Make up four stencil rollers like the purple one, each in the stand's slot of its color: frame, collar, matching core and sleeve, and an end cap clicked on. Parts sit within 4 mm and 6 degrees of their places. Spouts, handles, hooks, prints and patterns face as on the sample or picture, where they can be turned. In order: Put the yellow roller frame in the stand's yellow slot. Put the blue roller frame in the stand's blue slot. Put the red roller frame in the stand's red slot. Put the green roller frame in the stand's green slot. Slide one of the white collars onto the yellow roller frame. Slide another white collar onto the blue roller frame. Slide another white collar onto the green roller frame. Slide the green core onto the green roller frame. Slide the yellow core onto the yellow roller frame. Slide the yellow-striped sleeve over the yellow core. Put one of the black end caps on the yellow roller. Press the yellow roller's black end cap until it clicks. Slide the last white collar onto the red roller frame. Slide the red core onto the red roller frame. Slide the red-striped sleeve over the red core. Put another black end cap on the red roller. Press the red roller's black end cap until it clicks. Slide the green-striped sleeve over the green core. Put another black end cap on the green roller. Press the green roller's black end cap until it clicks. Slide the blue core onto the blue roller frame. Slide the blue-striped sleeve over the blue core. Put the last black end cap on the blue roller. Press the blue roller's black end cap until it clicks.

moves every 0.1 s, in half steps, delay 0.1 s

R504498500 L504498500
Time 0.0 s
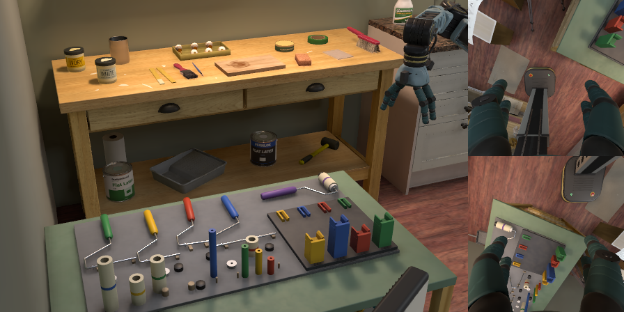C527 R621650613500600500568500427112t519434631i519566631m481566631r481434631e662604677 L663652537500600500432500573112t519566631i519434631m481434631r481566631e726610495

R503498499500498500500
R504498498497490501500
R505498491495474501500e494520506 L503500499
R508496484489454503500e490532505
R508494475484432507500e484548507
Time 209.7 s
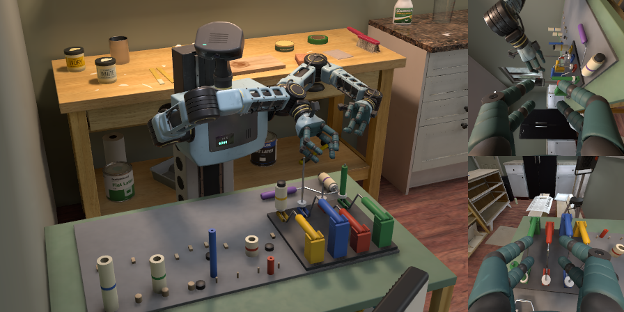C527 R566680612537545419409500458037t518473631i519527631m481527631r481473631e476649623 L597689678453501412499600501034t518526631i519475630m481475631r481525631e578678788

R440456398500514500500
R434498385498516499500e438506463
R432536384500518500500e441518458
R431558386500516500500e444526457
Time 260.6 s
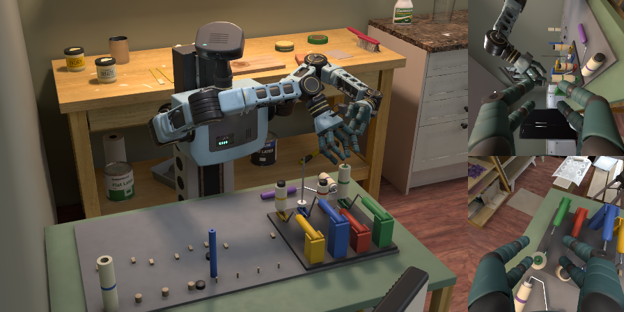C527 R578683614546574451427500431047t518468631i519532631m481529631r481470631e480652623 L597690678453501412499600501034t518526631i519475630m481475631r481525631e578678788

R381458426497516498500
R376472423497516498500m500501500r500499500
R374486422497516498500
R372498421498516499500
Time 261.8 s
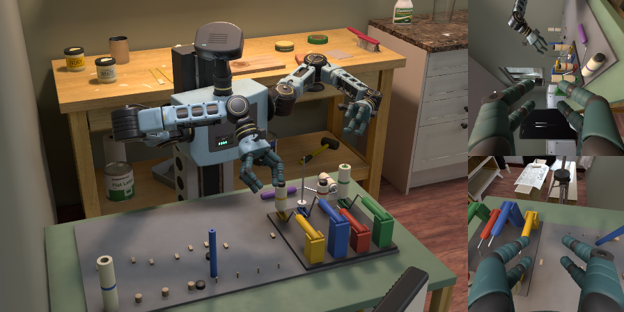C527 R520688576535569437412500452047t518468631i519532631m481531631r481469631e427657608 L597689678453501412499600501034t518526631i519475630m481475631r481525631e578678788

R390572431497514501500e409562511
R389572433497514501500
R392572435498514499500
R397572438497514498500
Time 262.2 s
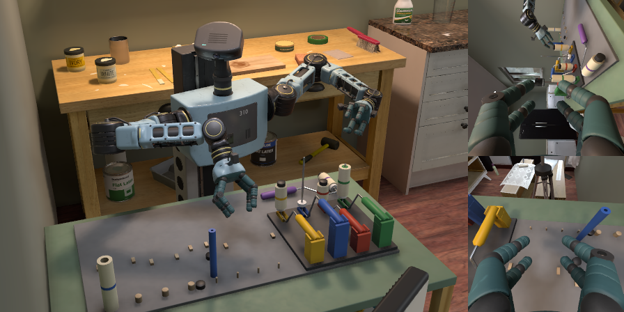C527 R502700564530568433409500459047t518468631i519532631m481531631r481469631e412668610 L597689678453501412499600501034t518526631i519475630m481475631r481525631e578678788

R407574444498514499500
R423574454497512501500
R447568468
R469558481
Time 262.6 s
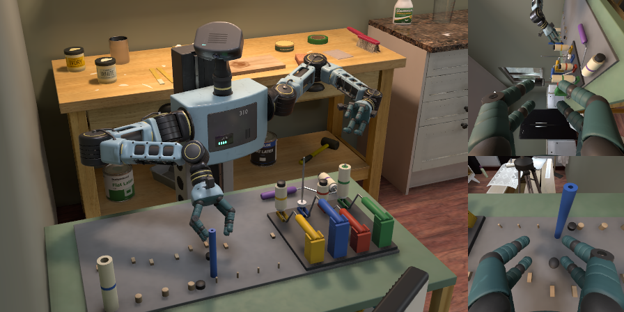C527 R487712555526567431406500465047t518468631i519532631m481531631r481469631e401678614 L597689678453501412499600502034t518526631i519475630m481475631r481525631e578678788

R485536493498502499500
R494518499
hold
hold
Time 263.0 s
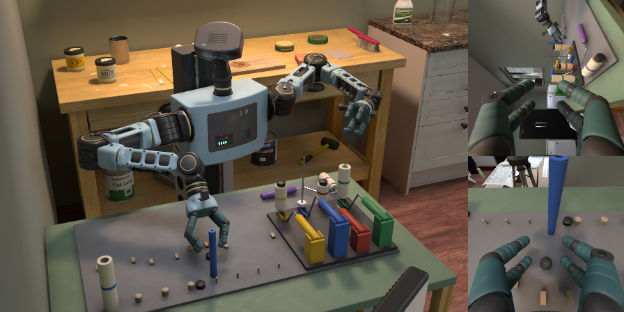C527 R485718553525567430406500467047t518468631i519532631m481531631r481469631e398681615 L597689678453501412499600502034t518526631i519475630m481475631r481525631e578678788

hold
R499512502t500504500i500496500m500497500r500503500
R499524502t500507498i500490498m500490498r500510498
R499532502502500501500t500503500i500497500m500497500r500503500
R499530502t500509498i500487497m500487497r500513497
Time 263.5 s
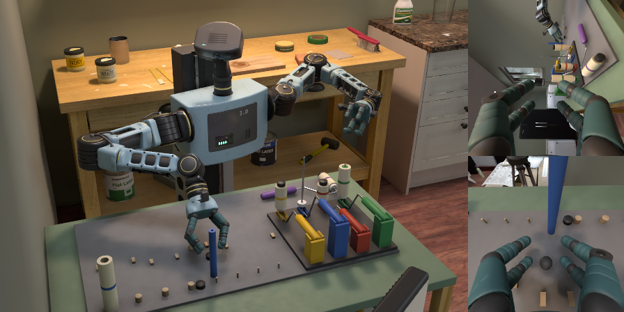C527 R485720553525567430406500467041t518471631i519528631m481529631r481472631e398682615 L597689678453501412499600501034t518526631i519475630m481475631r481525631e578678788

R499522502t500499501i500502501m500502501r500498501
hold
hold
hold
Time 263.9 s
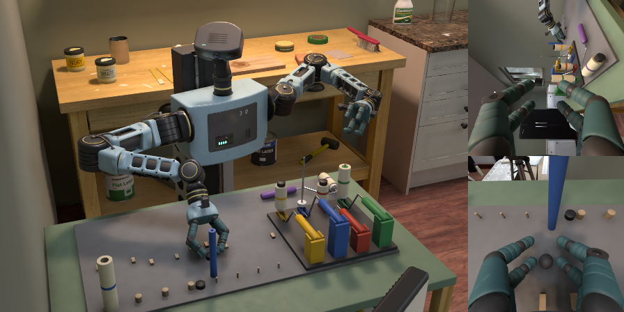C527 R485724553525567430406500467034t518474631i519524631m481524631r481476631e399683615 L597689678453501412499600502034t518526631i519475630m481475631r481525631e578678788

hold
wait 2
Rt500505500i500495500m500493500r500507500
Rm500493502r500506502
Rr500506502
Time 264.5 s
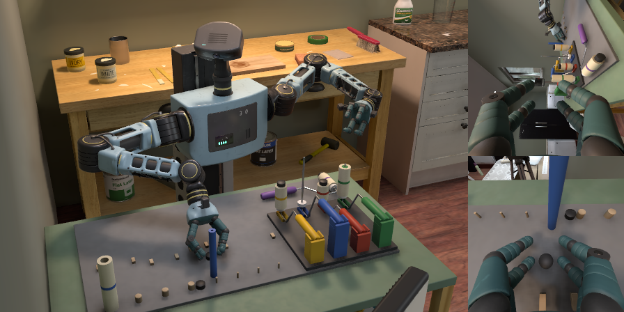C527 R485724553525567430406500467035t518475631i519526631m481525631r481475631e399683615 L597689678453501412499600502034t518526631i519475630m481475631r481525631e578678788

Rm500492501r500507501
Rm500490499r500510499
Rm500489498r500511498
Rm500487497r500511498
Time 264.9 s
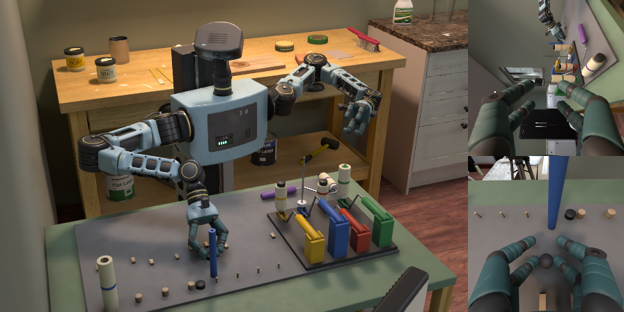C527 R485724553525567430406500467029t518477631i519522631m481518633r481482633e399683615 L597689678453501412499600501034t518526631i519475630m481475631r481525631e578678788

Rm500487496r500512497
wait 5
R497500501
hold
hold
R501482503
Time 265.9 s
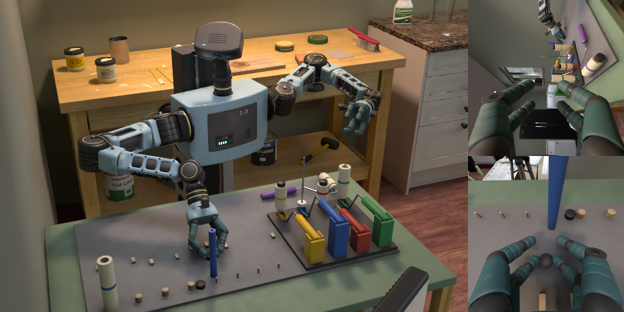C527 R485724553525567430406500467029t518477631i519522631m481518633r481482633e398683615 L597689678453501412499600501034t518526631i519475630m481475631r481525631e578678788

R508462507500498500500
R532436521498496499500e517468491
R556420538498492499500e534454483
R579414555499490502500e551446473
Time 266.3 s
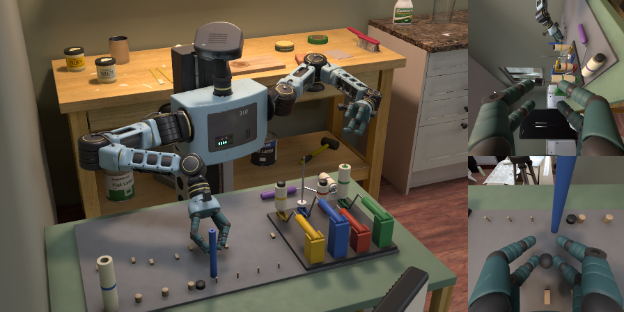C527 R487718555526567430406500465029t518477631i519522631m481518633r481482633e399681615 L597689678453501412499600502034t518526631i519475630m481475631r481525631e578678788

R592416565499488502500e564442471
R599420569500486500500e573440472
R602422571500486500500e577438476
R602424571500486500500e583436482
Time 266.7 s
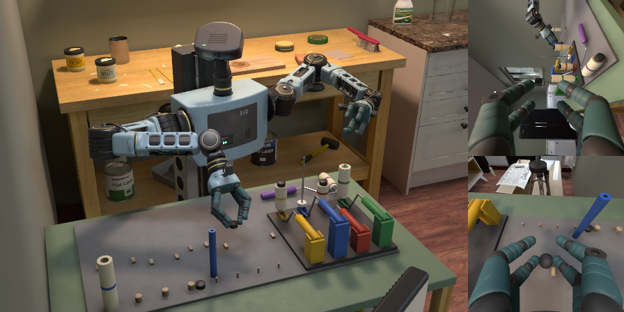C527 R503704565530567432409499459029t518477631i519522631m481518633r481482633e409672610 L597689678453501412499600502034t518526631i519475630m481475631r481525631e578678788

R603424569500486500500e587438487
R605424570501486498500e590440494
R604426572501486498500e591442501
R604428572499486497500
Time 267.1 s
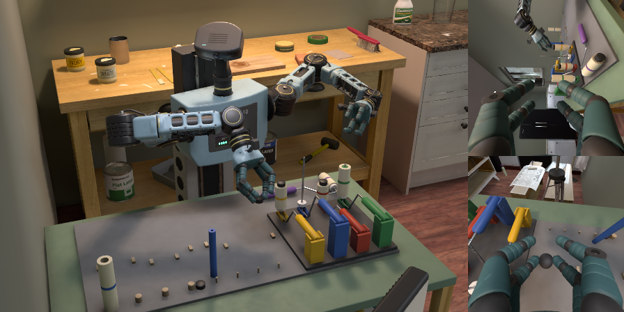C527 R520692576535567435412499453029t518477631i519522631m481518633r481482633e423661608 L597689678453501412499600501034t518526631i519475630m481475631r481525631e578678788

R606432573498486499500
R607440574498484499500
R611446576498484499500
R612458577501484498500
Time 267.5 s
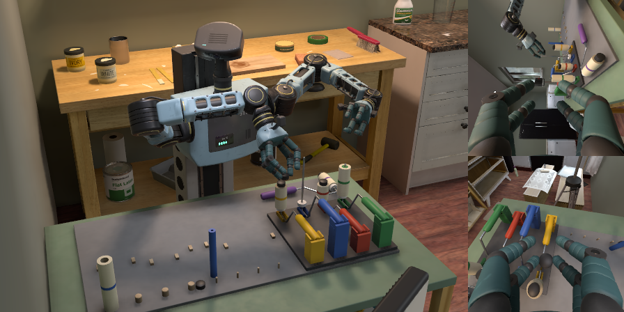C527 R538681588540567437416499446029t518477631i519522631m481518633r481482633e439653609 L597689678453501412499600501034t518526631i519475630m481475631r481525631e578678788

R614468578501484498500e606472533
R616482579499484497500
R618492580499484497500
R616506579498484499500
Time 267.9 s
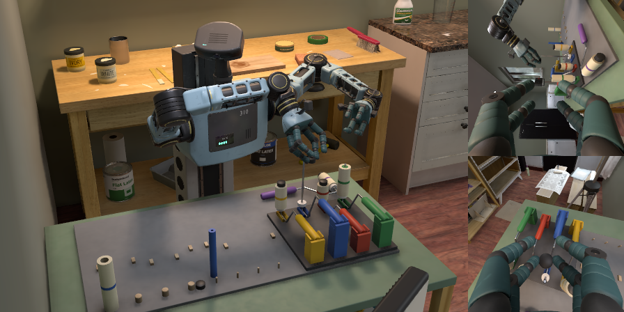C527 R558676601545567441421499439029t518477631i519522631m481518633r481482633e457648614 L597689678453501412499600501034t518526631i519475630m481475631r481525631e578678788

R612518577498484499500
R603532569499484497500
R588542560499486497500
R560548540499490497500
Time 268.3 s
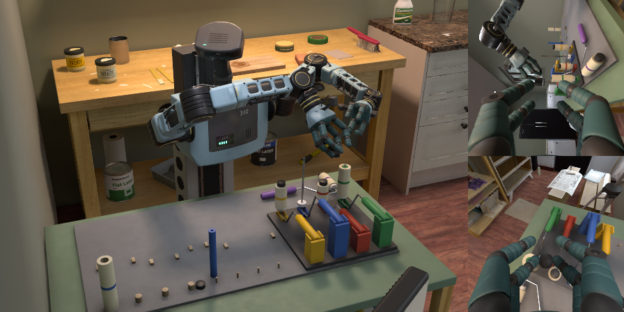C527 R577679614549567445426499432029t518477631i519522631m481518633r481482633e474649622 L597690678453501412499600501034t518526631i519475630m481475631r481525631e578678788

R532548524
R513534510
R502520504
hold
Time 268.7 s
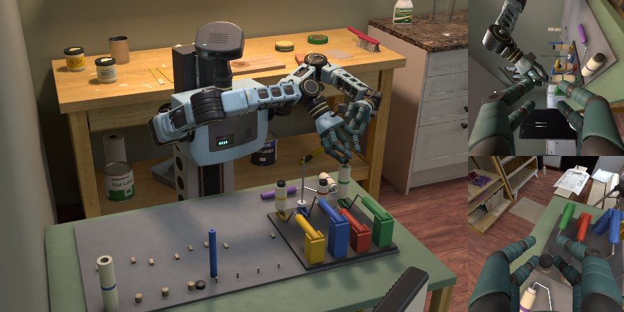C527 R583686618552567446429499430029t518477631i519522631m481518633r481482633e481652624 L597689678453501412499600502034t518526631i519475630m481475631r481525631e578678788

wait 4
R496498500
R496496500
hold
hold
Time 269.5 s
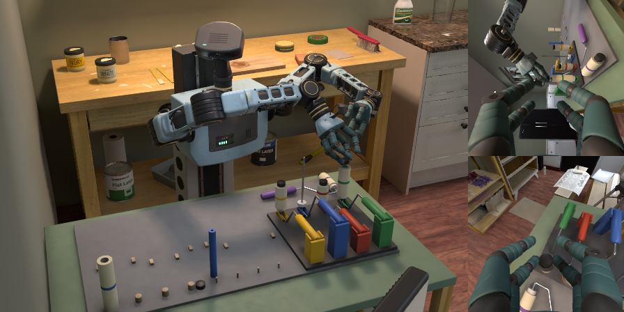C527 R583687618552567447429499430029t518477631i519522631m481518633r481482633e481652624 L597689678453501412499600501034t518526631i519475630m481475631r481525631e578678788

hold
R496500500
R497504498
R497508498501500498500
R498510499
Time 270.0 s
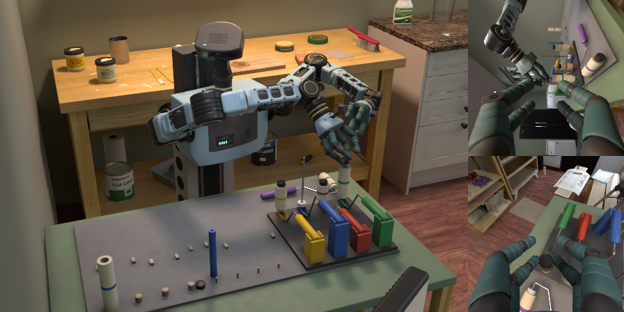C527 R583687618552567447429499430029t518477631i519522631m481518633r481482633e481652624 L597689678453501412499600501034t518526631i519475630m481475631r481525631e578678788

R497512501
R497512501
R497512501
hold
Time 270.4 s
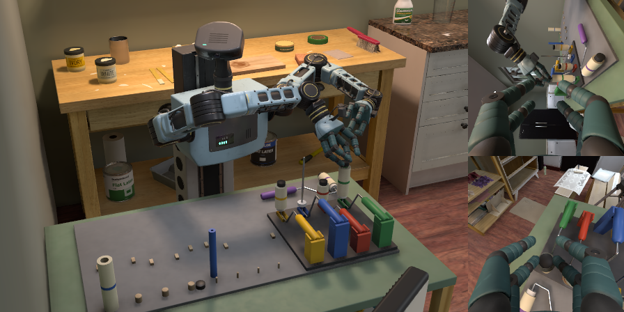C527 R583689617552567447429500430029t518477631i519522631m481518633r481482633e481653623 L597689678453501412499600501034t518526631i519475630m481475631r481525631e578678788

hold
hold
R497498501m500491497r500509498
R497496501m500497499r500503499
R498490499502498501500t500499500i500501500m500501500r500499500
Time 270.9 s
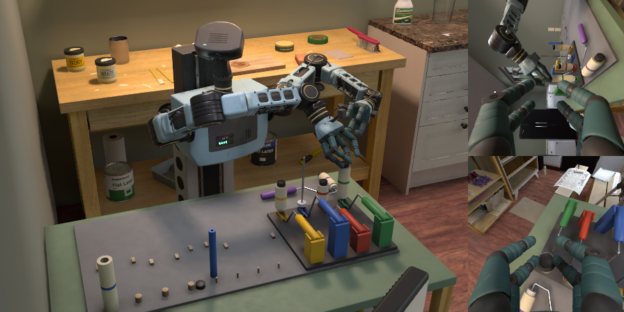C527 R583690617552567447429500430029t518477631i519522631m481518633r481482634e481653623 L597689678453501412499600501034t518526631i519475630m481475631r481525631e578678788

R498484499t500496500i500504500m500503500r500497500
R498480499500500500500t500494500i500506500m500505499r500495499
R498482499t500497500i500503500m500511498r500489498
Rt500500499m500507498r500493498
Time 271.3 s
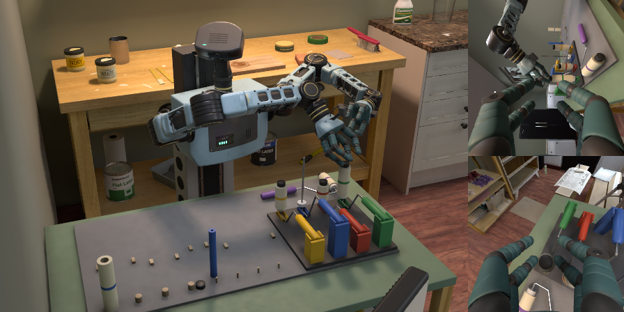C527 R583688617552567447429500430037t518473631i519526631m481521633r481478633e481653623 L597689678453501412499600501034t518526631i519475630m481475631r481525631e578678788

R497492501500500500500t500502500i500499500m500504499r500497499
R497496501t500501500m500500499r500501499
hold
Rm500499500
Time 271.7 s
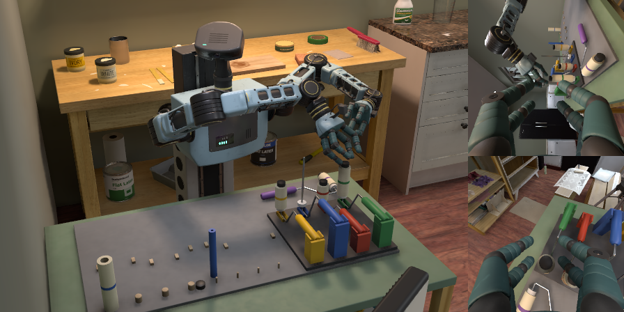C527 R583686617552567447429500430036t518474631i519526631m481527631r481473632e481652624 L597689678453501412499600501034t518526631i519475630m481475631r481525631e578678788

Rm500499500
Rt500512500i500488500m500488500r500512500
Rt500503499i500495499m500495499r500506499
Rt500511496i500482494m500483494r500518494
Rt500505500i500494500m500495500r500506500
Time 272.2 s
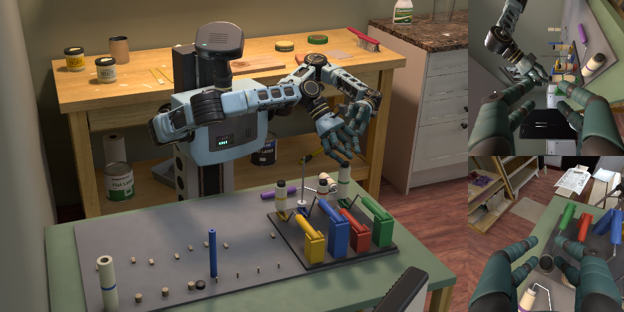C527 R583686617552567447429500430023t518480631i519519631m481520631r481481631e481652624 L597689678453501412499600501034t518526631i519475630m481475631r481525631e578678788

Rt500502501i500497501r500503501
Rt500501502i500501502m500501502r500499502
Rt500504499i500494498m500494498r500506498
Rt500513495i500480491m500481492r500520491
Rt500503499i500495499m500495499r500505499
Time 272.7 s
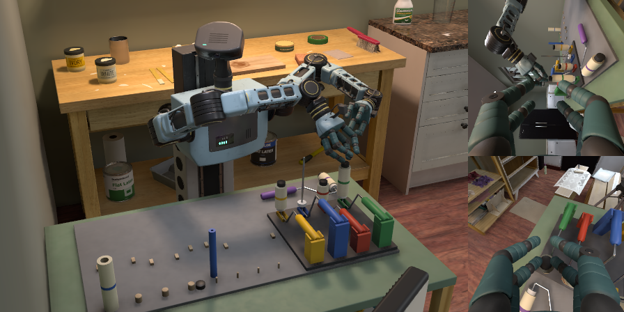C527 R583686617552567447429500430011t518485631i519513630m481514630r481487631e481652624 L597689678453501412499600501034t518526631i519475630m481475631r481525631e578678788

Rt500497502i500506503m500505503r500494503
R497500501i500510504m500507503
R497504501
R497510501498500499500
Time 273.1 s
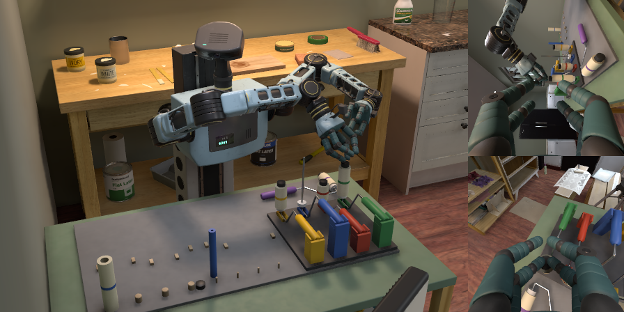C527 R583686617552567447429500430007t518487631i519511630m481511630r481489631e481652624 L597689678453501412499600501034t518526631i519475630m481475631r481525631e578678788

R500516500
R501518498r500499500
R502520497
R500522496
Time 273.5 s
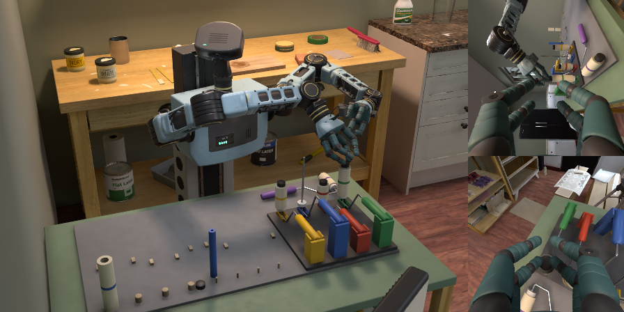C527 R584688617553566447429500430011t518486631i519514631m481514631r481487631e482653623 L597689678453501412499600501034t518526631i519475630m481475631r481525631e578678788

R501526494
R501526494m500501501r500499500
R503526495
R502518497
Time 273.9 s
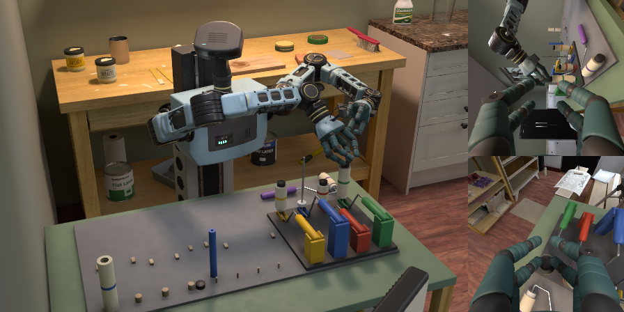C527 R584689617553566447429500430011t518486631i519514631m481514630r481487630e482654623 L597689679453501412499600501034t518526631i519475630m481475631r481525631e578678788

R500504500r500499501
R497490501r500499502
R497478501
R495474501
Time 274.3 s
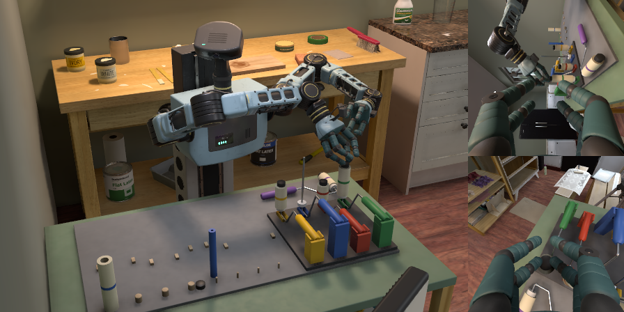C527 R584688617552567447429500430011t518486631i519514631m481514631r481486630e482653623 L597690678453501412499600501034t518526631i519475630m481475631r481525631e578678788

R493478503
hold
Rr500501499
hold
